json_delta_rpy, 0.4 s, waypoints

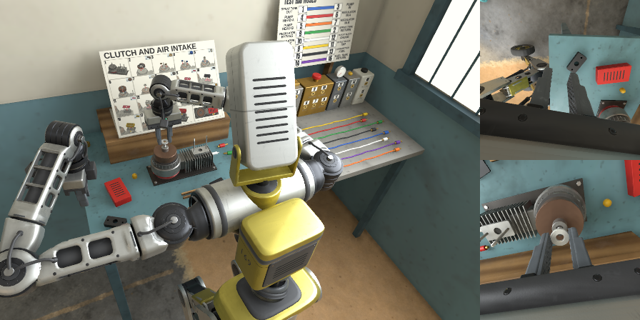R 489 84 923, 0 0 -100, 6 100 0, 25. L 285 375 977, 0 0 -100, 97 -26 -1, 23. Base. Camera -381 362 1696, 60 -42 -68, -49 -87 10

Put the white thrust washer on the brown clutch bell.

{"right": {"position": {"x": -0.2, "y": 0.0, "z": -9.8}, "rotation": {"roll": -0.2, "pitch": 0.0, "yaw": 0.3}, "grip": 0.00}, "left": {"position": {"x": 0.1, "y": 0.0, "z": 0.3}, "rotation": {"roll": 0.1, "pitch": -0.1, "yaw": 0.2}}, "base": {"forward": 0.1, "left": 0.0, "turn_left": 0.0}}
